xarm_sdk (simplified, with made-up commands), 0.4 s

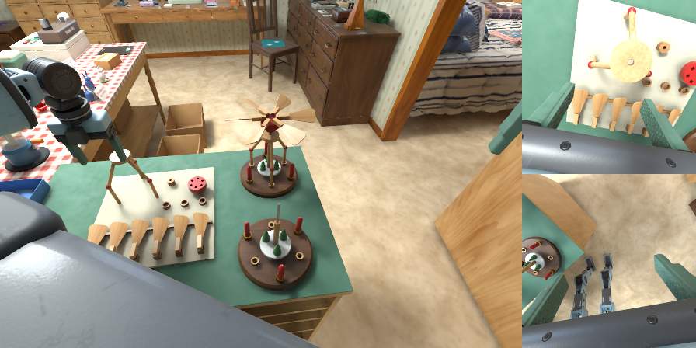R 490 -234 408, 0 0 -100, 0 -100 0, 110. L 400 582 201, 0 0 -100, 50 -87 0, 84. Base. Camera 123 30 616, 65 26 -71, 38 -93 0
right.set_servo_cartesian([490.1, -234.4, 407.6, 180.0, -0.3, 0.0])
right.set_gripper_position(850)
left.set_servo_cartesian([399.6, 581.6, 201.2, 179.9, 0.2, 30.0])
left.set_gripper_position(652)
base.move(0.0, 0.0, 0.0)

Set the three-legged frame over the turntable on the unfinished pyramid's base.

right.set_servo_cartesian([490.5, -234.4, 407.4, 180.0, -0.3, 0.0])
left.set_servo_cartesian([443.2, 587.4, 196.1, 180.3, 0.2, 34.1])
base.move(-0.1, 0.0, 0.0)
